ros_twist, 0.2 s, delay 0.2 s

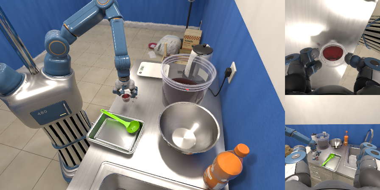R 384 -57 477, 39 92 -7, 91 -40 -12, 115, tips 0 -72 116, 15 70 117, -15 70 117. L 311 414 52, -1 -2 -100, -50 -87 2, 49, tips 0 36 106, 16 -35 110, -17 -35 110. Camera 926 195 701, -62 33 -72, 49 87 -2

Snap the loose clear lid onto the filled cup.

right_twist: {linear: {x: 0.000, y: 0.000, z: 0.000}, angular: {x: 0.00, y: 0.00, z: 0.00}}
right_gripper: {position: 0.115}
right_thumb: {thumb_x: 0.000, thumb_y: 0.000, thumb_z: 0.000}
right_index: {index_x: 0.000, index_y: 0.000, index_z: 0.000}
right_middle: {middle_x: 0.000, middle_y: 0.000, middle_z: 0.000}
left_twist: {linear: {x: 0.000, y: -0.003, z: 0.040}, angular: {x: 0.00, y: 0.00, z: 0.00}}
left_gripper: {position: 0.034}
left_thumb: {thumb_x: 0.000, thumb_y: 0.000, thumb_z: 0.000}
left_index: {index_x: 0.000, index_y: 0.000, index_z: 0.000}
left_middle: {middle_x: 0.000, middle_y: 0.000, middle_z: 0.000}
